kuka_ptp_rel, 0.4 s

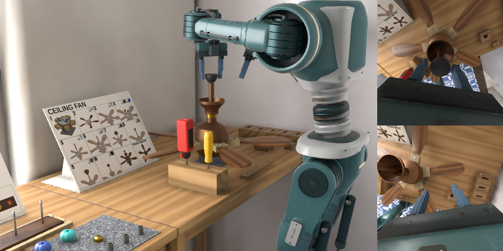R joints 71 73 -65 119 82 -79 20, 445 -298 1101, 32 14 -94, 42 -91 0, 56. L joints 95 -8 -89 62 94 -93 30, 474 -106 1116, 0 0 -100, -65 -76 0, 58. Torso joints 504. Base. Camera -469 1431 1358, 55 -80 -23, -83 -56 -1

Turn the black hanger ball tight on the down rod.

L: PTP_REL {A1 1.24, A2 0.17, A3 -1.84, A4 -0.01, A5 2.20, A6 1.41, A7 43.93}
